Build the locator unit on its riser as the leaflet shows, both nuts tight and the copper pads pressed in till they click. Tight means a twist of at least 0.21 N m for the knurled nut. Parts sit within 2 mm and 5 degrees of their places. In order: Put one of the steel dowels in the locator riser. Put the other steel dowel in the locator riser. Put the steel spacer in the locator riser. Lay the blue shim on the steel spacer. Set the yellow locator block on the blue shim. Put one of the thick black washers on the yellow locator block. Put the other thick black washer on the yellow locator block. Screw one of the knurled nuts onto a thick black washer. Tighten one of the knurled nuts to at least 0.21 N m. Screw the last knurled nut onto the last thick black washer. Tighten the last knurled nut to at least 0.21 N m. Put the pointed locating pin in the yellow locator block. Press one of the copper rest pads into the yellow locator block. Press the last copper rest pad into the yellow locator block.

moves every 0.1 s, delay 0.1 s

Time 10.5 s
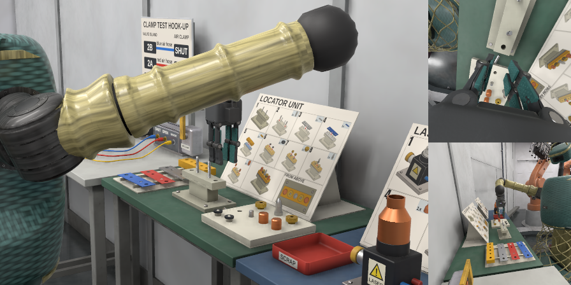C513 R512598633500600500585500552030e550517521

R517523472
R512527479
R507523488
R504515494
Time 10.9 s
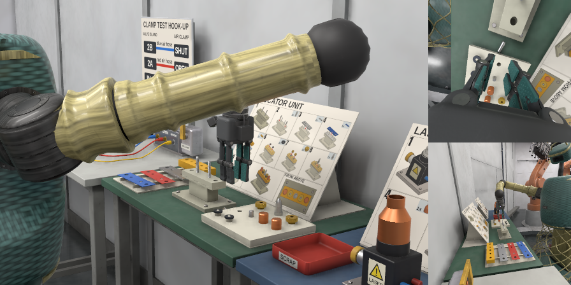C513 R517609623499600500585501552030e552523512

R501507498
hold
R499501500
hold
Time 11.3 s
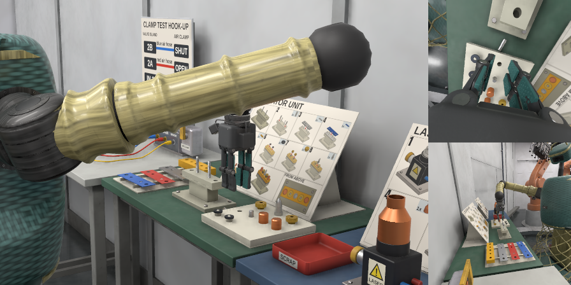C513 R518611623500600500585500552030e553524511

hold
hold
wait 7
R500500500502501500494
R499501500505502501500
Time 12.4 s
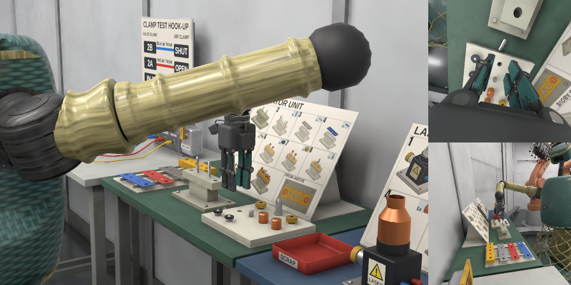C513 R518611623500600501586500551025e553524511

R498502501509502503500e503513481
R498503502512503504500
R498503502514505505500
R497504502516505506500
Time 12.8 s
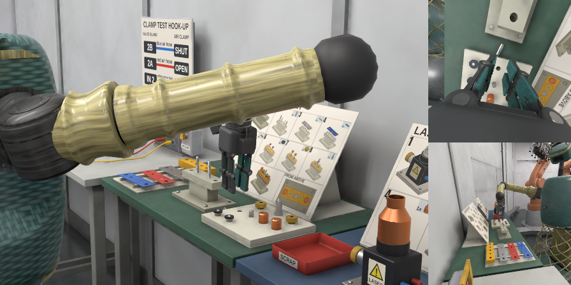C513 R517612623495598517588496546024e554530501

R496504502517505507500
R497503503517505508500
R497503503516505508500
R497504502516505508500
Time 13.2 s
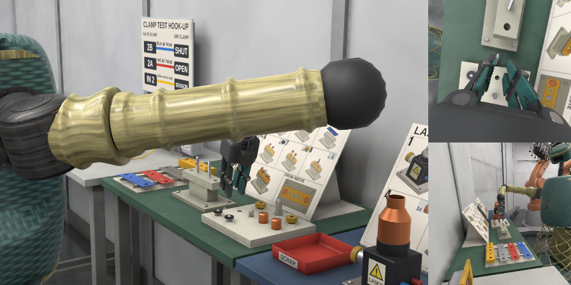C513 R516614624487590541592496539024e553539487

R497504502516505508500
R497503502516504508500
R497502502514503507500
R497502501512503506500e495519481
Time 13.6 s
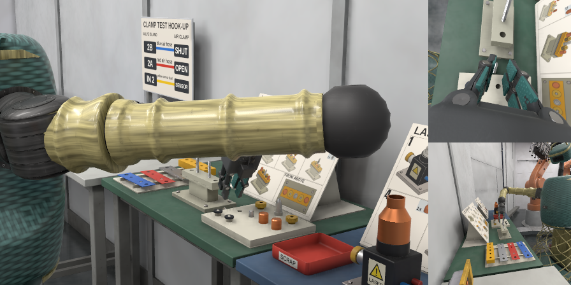C513 R514615625481577561595498532024e552547476

R498501501508502505500
R499501501505501503500
hold
hold
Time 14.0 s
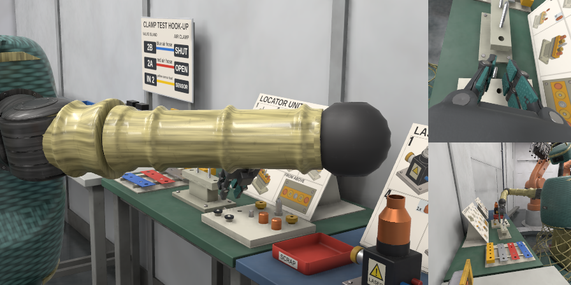C513 R514616626479571568595500530024e551551471

hold
R500500500
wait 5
R498504503500500500497
R497509506
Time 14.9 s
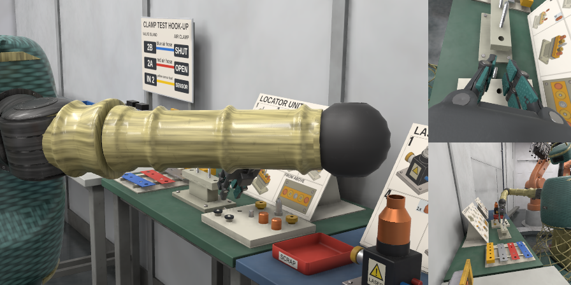C513 R514616626479571568595500530024e551551472

R497514509
R496515509
R495513508
R496511507
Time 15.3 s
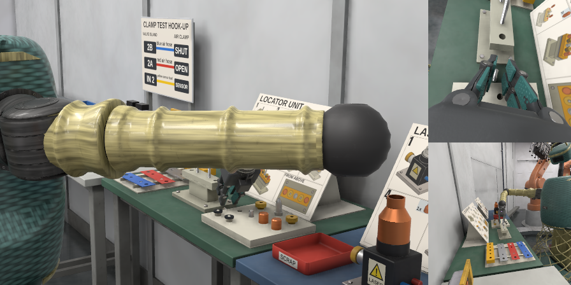C513 R512622629479571568595500530021e553553478

R497509506
R497507505
R498505504
R499504503
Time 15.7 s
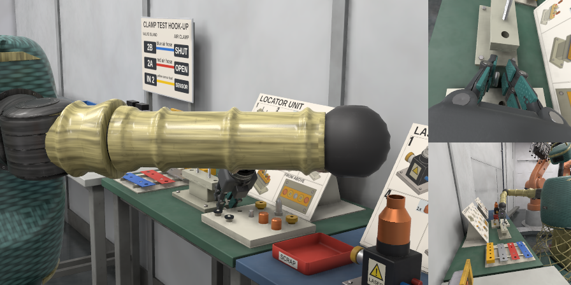C513 R511626632479571567595500530021e553554481

R499502502
hold
hold
R500499500500500500487
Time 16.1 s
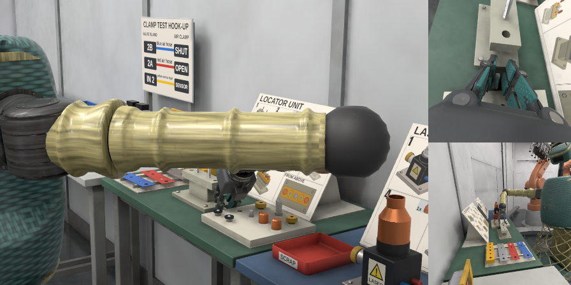C513 R511627632479571568595500530021e554554482

hold
hold
hold
hold
R499500501500498500497
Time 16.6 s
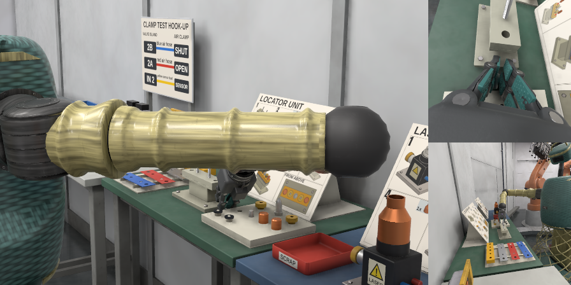C513 R511626632479571568595500530011e554554481

R498500502500496500497
R498500502500494500497
R498500502499493500497
R498500502499493500497
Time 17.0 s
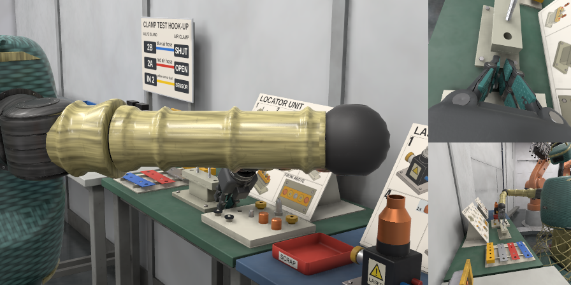C513 R510626633473571565593500538011e554554483

R498500503500493500497
R498500503501494500497
R497500502501494500504
R498499502500494500500
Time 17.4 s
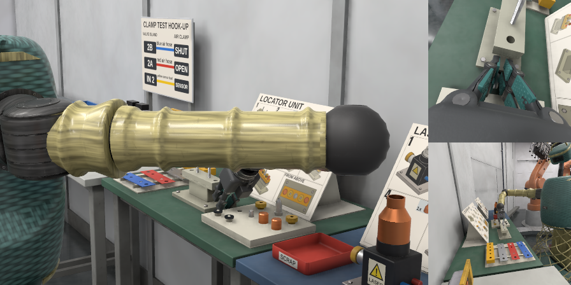C513 R510627634467571563588499547011e554555485

R499499502500495501510
R499500501500498501507
hold
hold
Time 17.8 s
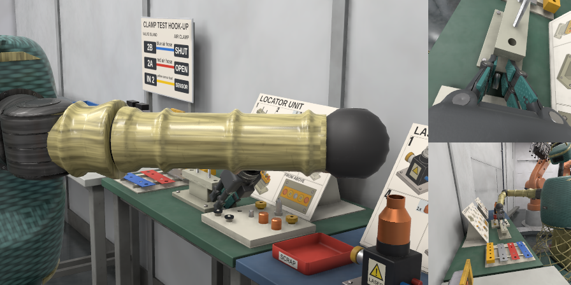C513 R509627634464570561586500550018e555556485

hold
R502500497
R503500494
R504500493
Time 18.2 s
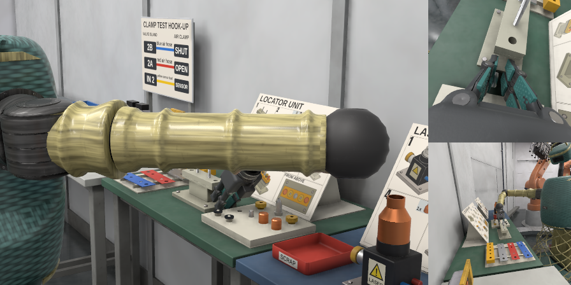C513 R510627633464570561586500550018e554556484

R503500494
hold
R500500499
R500500500500499499489
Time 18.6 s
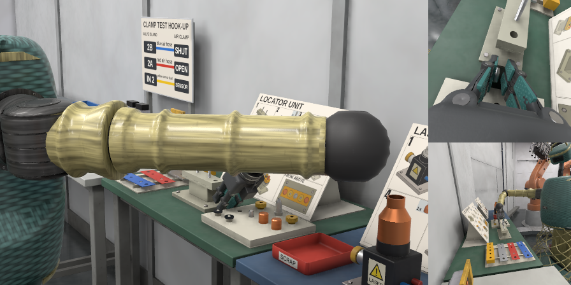C513 R511627631464570561586500550018e554556482

hold
R500499500500500500500
hold
hold
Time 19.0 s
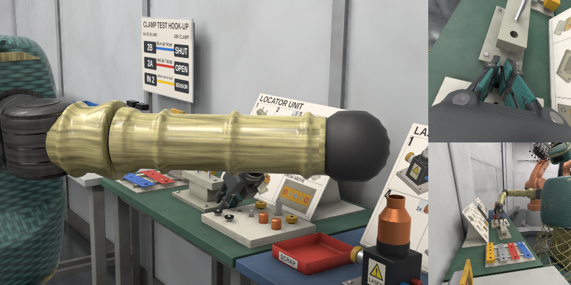C513 R511626631464570561586500551011e554556482

R499500501500500500495
hold
hold
hold
R501494498
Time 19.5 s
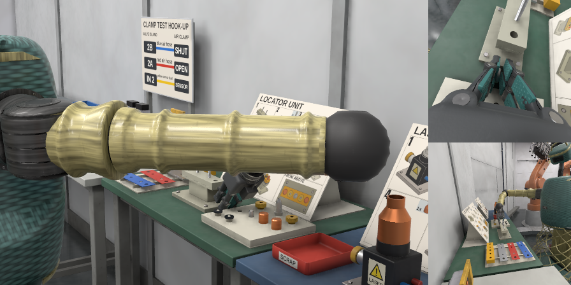C513 R511627631464570561586500551010e554556482

R502487495
R503476491
R502469489499500499500
R499473489494499495500
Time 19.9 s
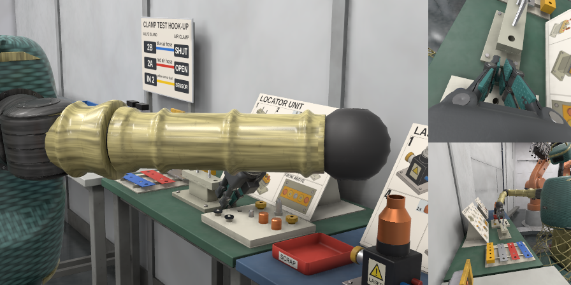C513 R512619628464571561586500551010e552552476

R496482491489499491500
R493492495487499489500e503477520
R493499497486498488500
R493502498486498487500
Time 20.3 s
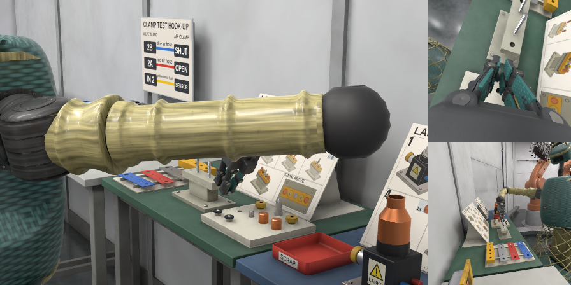C513 R510612625474583549585496552010e553542483

R493502498486498487500
R492501498485499488500
R492501497485499488500
R493501497485498488500
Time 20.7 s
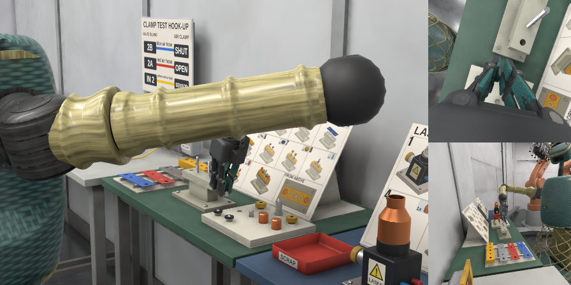C513 R508613624489595530583493555010e554531498

R493501497485498488500
R493501498485498488500e496478543
R492501498485498488500
R492501498485498488500
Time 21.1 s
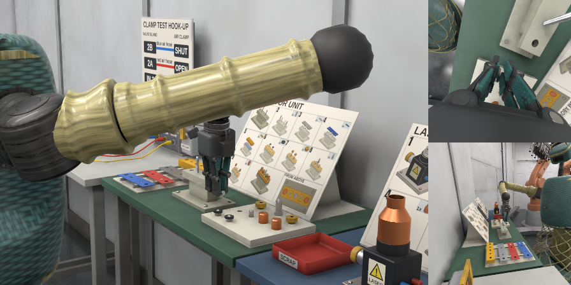C513 R505613622505600509580491559010e552522516

R493500497485498488500
R493500497485498489500
R493500497485498489500
R492500498485499489500
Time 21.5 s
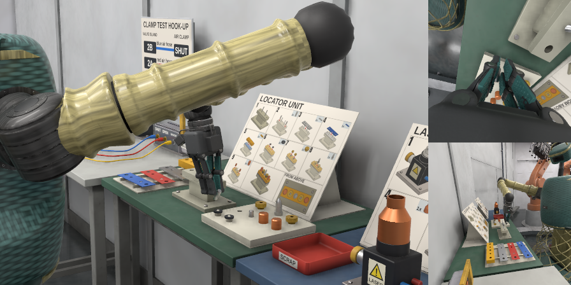C513 R502613621521597487577492564010e547512535

R492500498484499489500e483489548
R492500498484498489500
R492500498484498490500
R493500498485499490500
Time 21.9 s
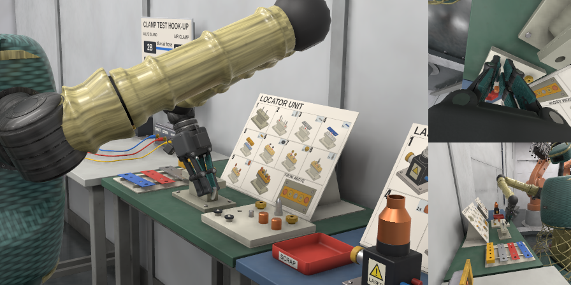C513 R499613620536587466574495567010e539508555

R493502498486499490500
R494510498488499492500e476494541
R495518498491499494500e475492538
R497517499495499497500e484498525
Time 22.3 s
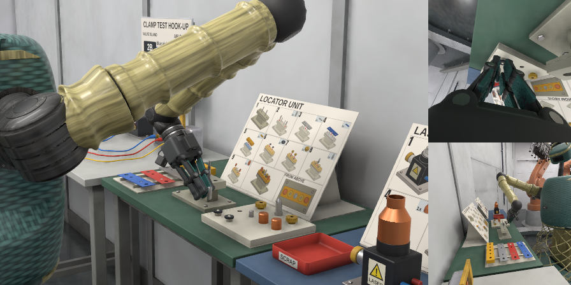C513 R496616619547573451573499569010e529505572

R498512500
R500507500
hold
hold
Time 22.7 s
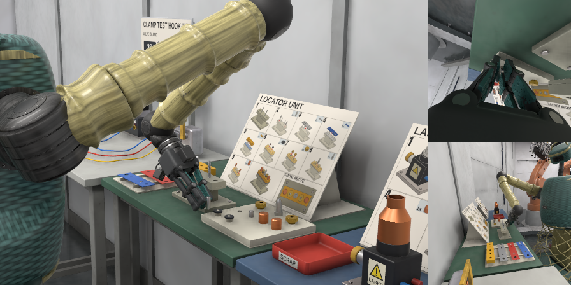C513 R496621618549571449572500569010e528506575

hold
hold
hold
hold
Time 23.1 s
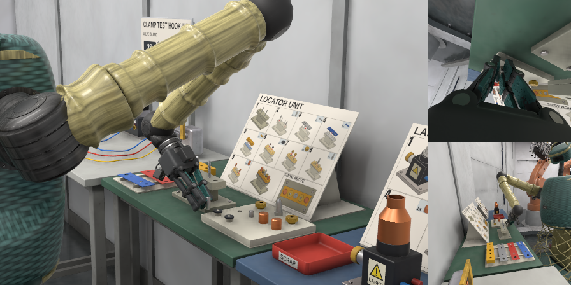C513 R496621619549571449572500569010e528506575

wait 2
R500502500
R499505501
R499505501
R500504501
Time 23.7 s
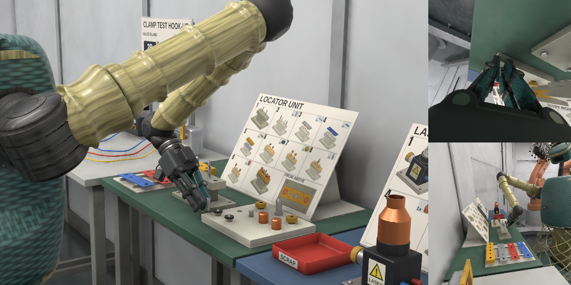C513 R495622619549571449572500569010e528507576

R500504500
R500504500
R500503500
R500502500
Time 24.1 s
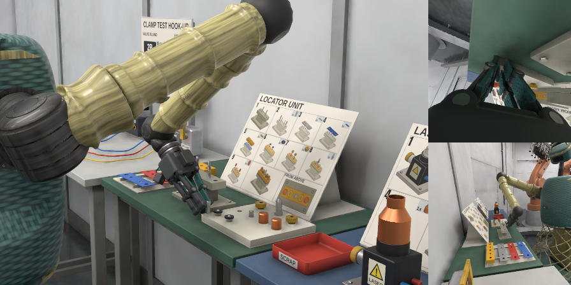C513 R496624619549571449572500569010e528508577

R499502500
hold
hold
R500500500500501500500
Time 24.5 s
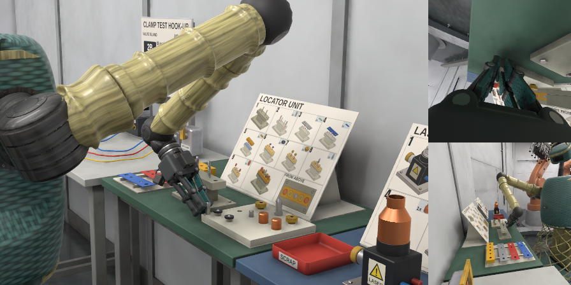C513 R495625619549571449572500569010e528508577

hold
R500500500500500500500
hold
R500500500500500500525
hold
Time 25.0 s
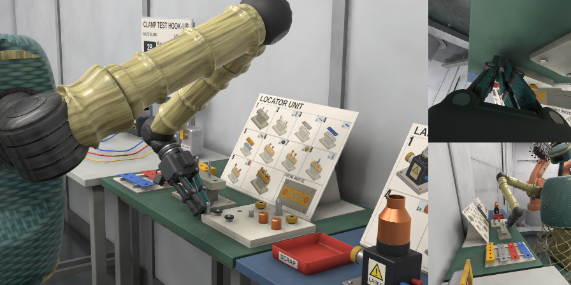C513 R495625619549571449573500569010e528508577

hold
hold
R499499500
R497495503
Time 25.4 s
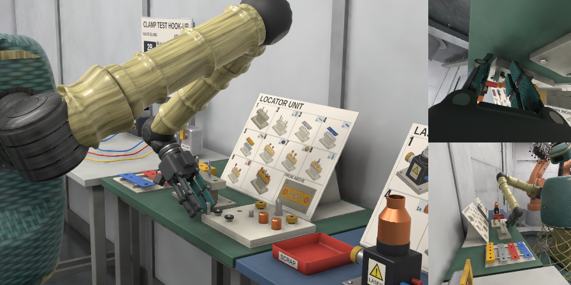C513 R495625619549571449573500569035e528508577

R494491506
R491488509
R490484510
R491476510
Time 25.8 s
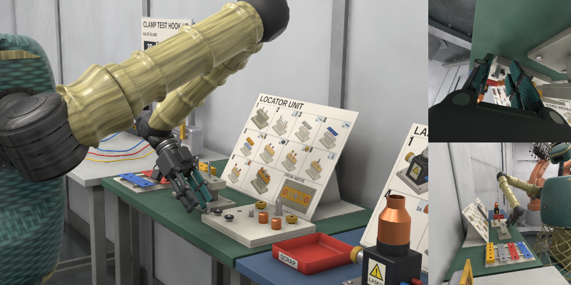C513 R493620622549571449573500569036e525505579

R493470507501500501500
R498470500505501503500
R505475493510503506500
R509486489513504509500
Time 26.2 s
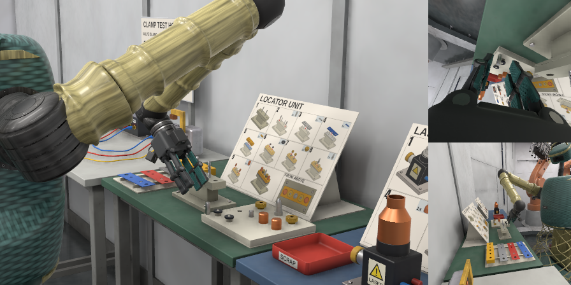C513 R491608624546575453573498568036e527497569

R510498488514504510500e529506448
R510503490514504511500
R510503489514505511500
R509502488515505511500
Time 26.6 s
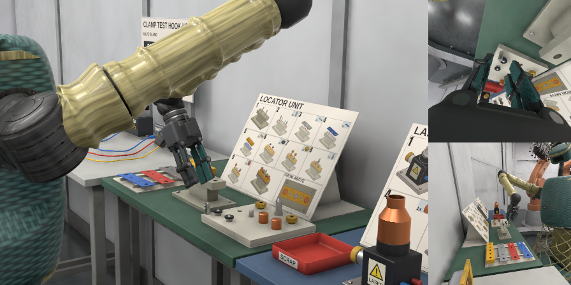C513 R495607619531590468578496563036e539501546

R509502489515505512500
R510502490514505512500
R509503489513505512500
R508502491511504510500
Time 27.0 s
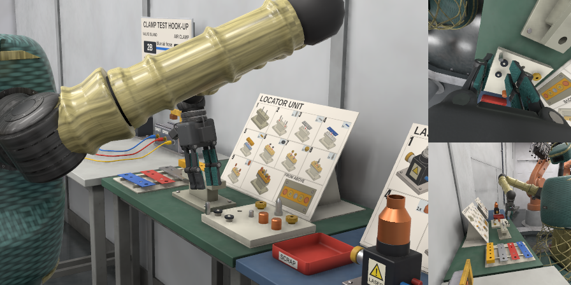C513 R499608614512598487583497555036e547509520

R506501492509503508500
R504500495506503506500
R502500498504502504500
R501500499
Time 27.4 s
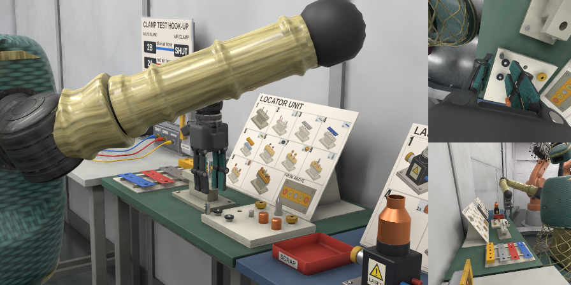C513 R502608611501600499586499551036e550514507

hold
R500500500
hold
hold
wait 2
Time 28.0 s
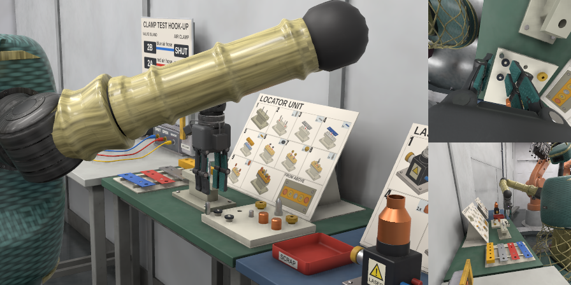C513 R502608610500600500586500551036e550515506

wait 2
R499504501500500500490
R499509501
R499516500
R498520500e505512505
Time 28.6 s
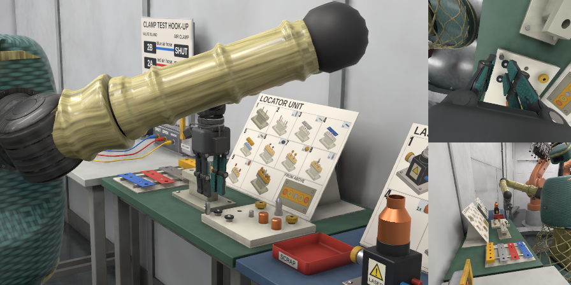C513 R502612611500600500586500551026e550516508

R499519501
R499515500
R499509500
R499505500
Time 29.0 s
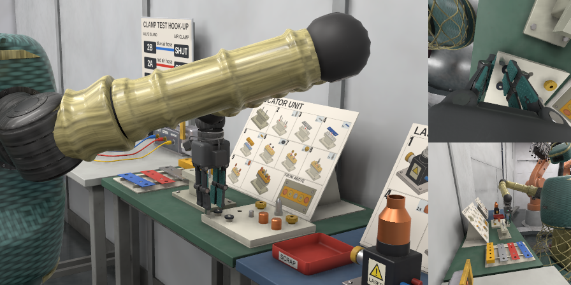C513 R501619611500600500586500551026e552520510

hold
hold
R500499500500500500481
hold
